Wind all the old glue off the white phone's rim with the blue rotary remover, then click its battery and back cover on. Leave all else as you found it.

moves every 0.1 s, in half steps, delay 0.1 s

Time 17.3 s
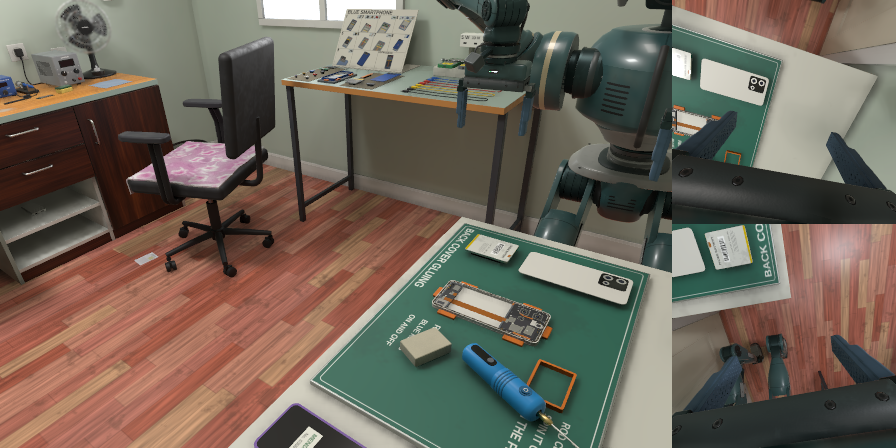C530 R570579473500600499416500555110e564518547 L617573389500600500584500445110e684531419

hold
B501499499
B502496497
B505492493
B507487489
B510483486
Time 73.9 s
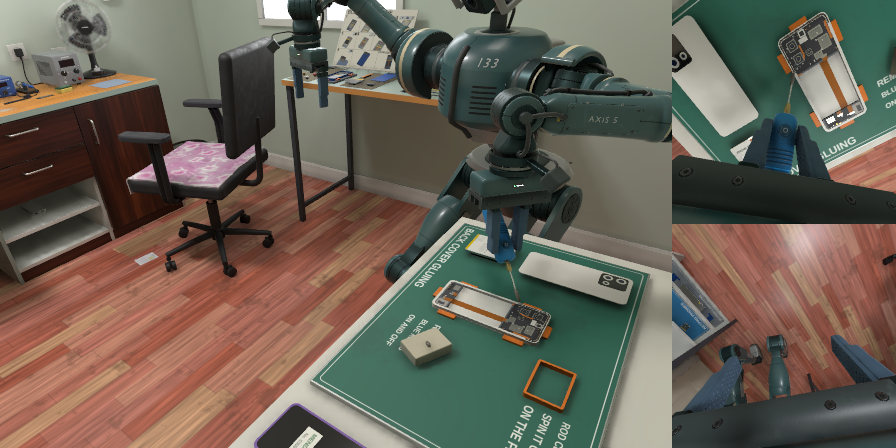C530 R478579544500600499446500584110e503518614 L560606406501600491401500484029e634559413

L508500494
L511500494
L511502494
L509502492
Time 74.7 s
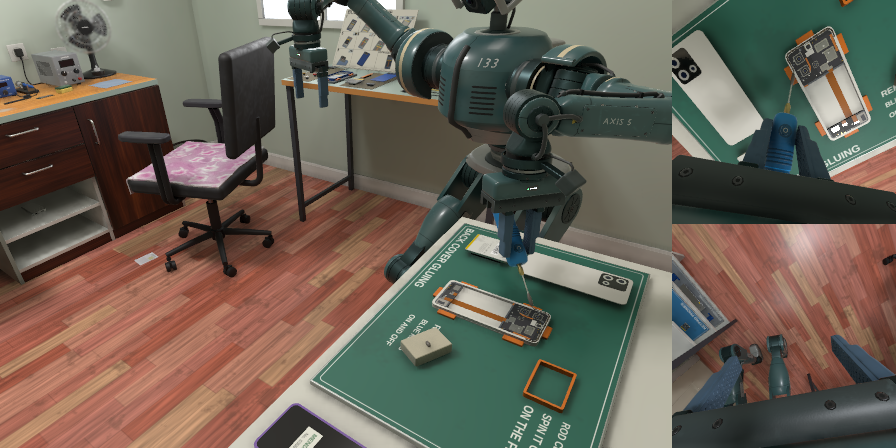C530 R478579544500600499446500584110e503518614 L564606403501600491401500484029e637560414

hold
hold
hold
hold
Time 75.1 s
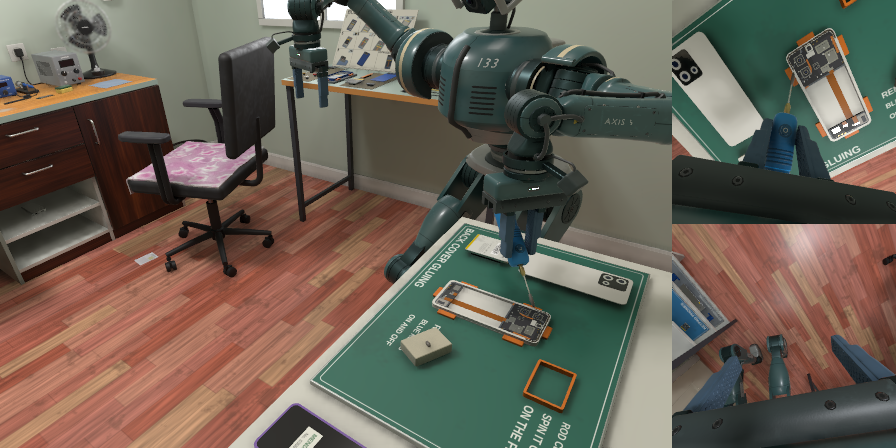C530 R478579544500600499446500584110e503518614 L564606403502600491401500484029e638560414

hold
hold
hold
hold
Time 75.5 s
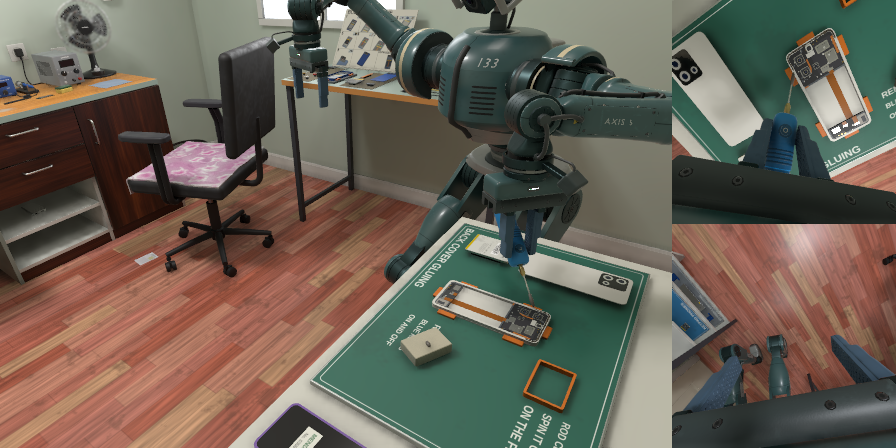C530 R478579544500600499446500584110e503518614 L564606403501600491401500484029e638560414

hold
hold
hold
hold
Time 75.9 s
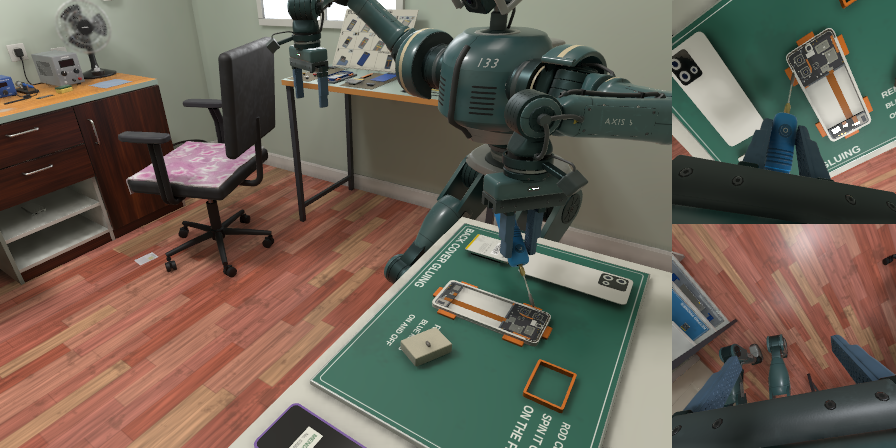C530 R478579544500600499446500584110e503517614 L564606403501600491401500484029e638560414

hold
hold
hold
hold
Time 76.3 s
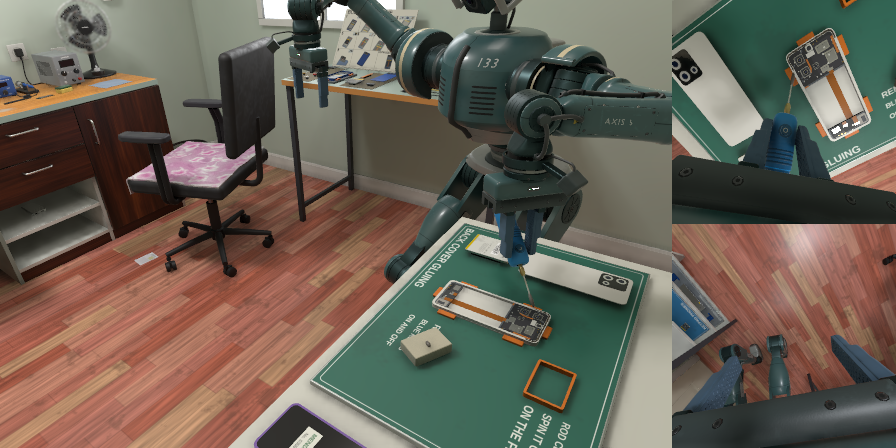C530 R478579544500600499446500584110e503517614 L564606403501600491401500484029e638560414

hold
hold
hold
hold
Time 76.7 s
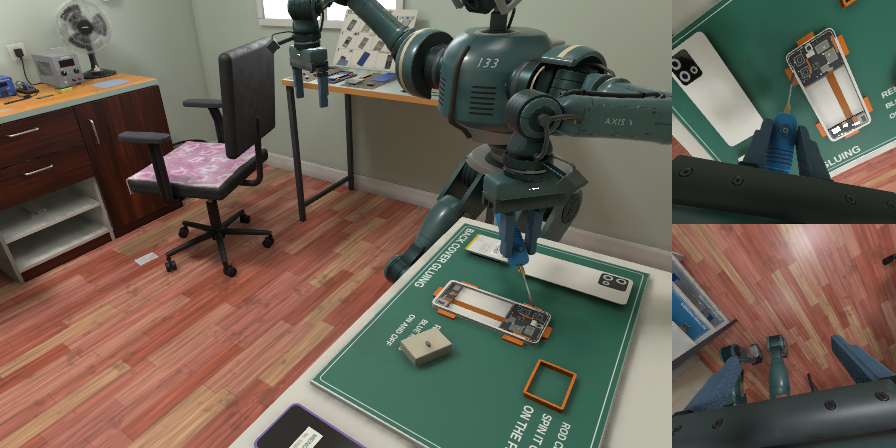C530 R478579544500600499446500584110e503517614 L564606403501600491401500484029e638560414

hold
hold
hold
hold
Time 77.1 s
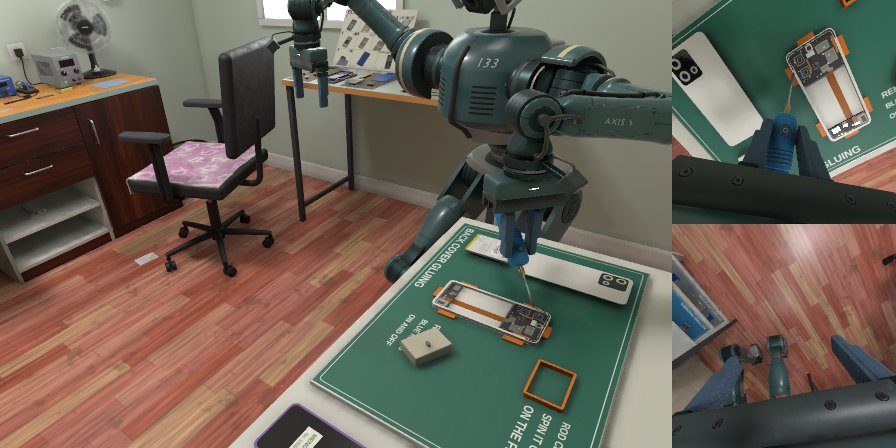C530 R478579544500600499446500584110e503518614 L564606403501600491401500484029e638560414

hold
hold
L500490500
L496480499
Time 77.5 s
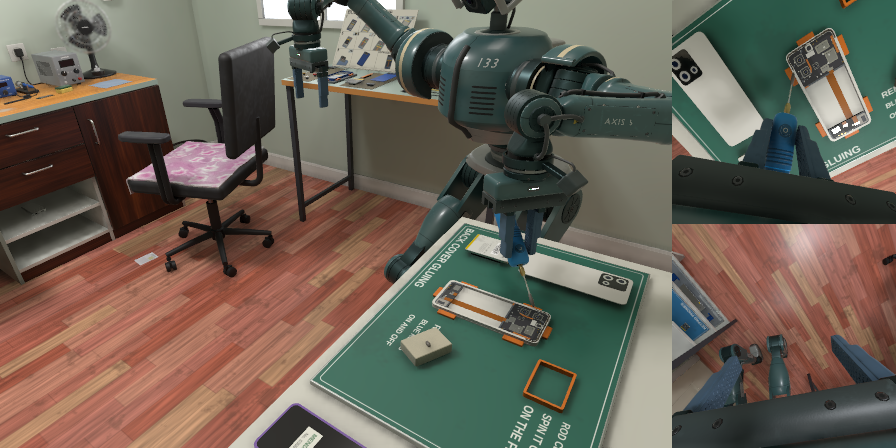C530 R478579544500600499446500584110e503518614 L564606403502600491401500484029e638560414

L474476491
L449478480
L427486471
L415494466
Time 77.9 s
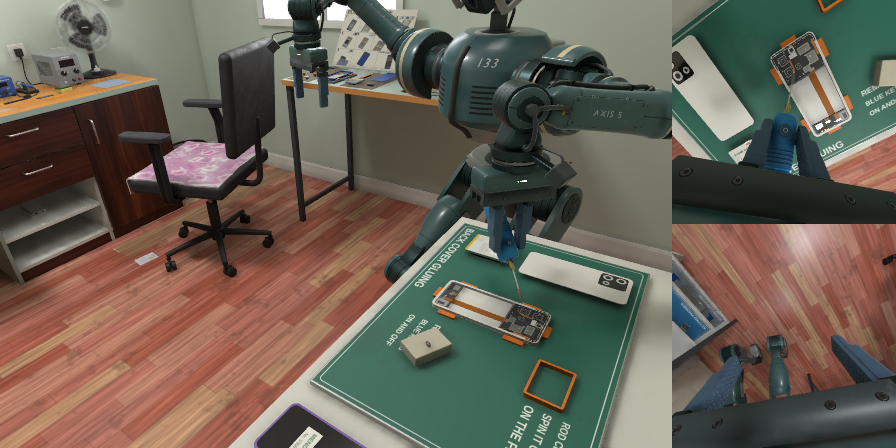C530 R478579544499600499446500584110e503517614 L556602400502600492401500484029e632558413

L411500465
L411500465e408480502
L410500464
L411498465
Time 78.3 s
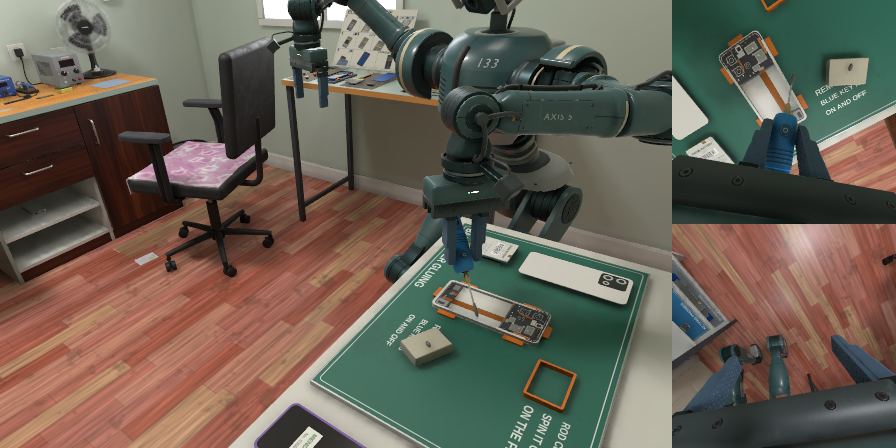C530 R478579543499600499446500584110e503518614 L537601393502600492401501484029e612554412

L420502467
L431502472
L459510483
L485516493
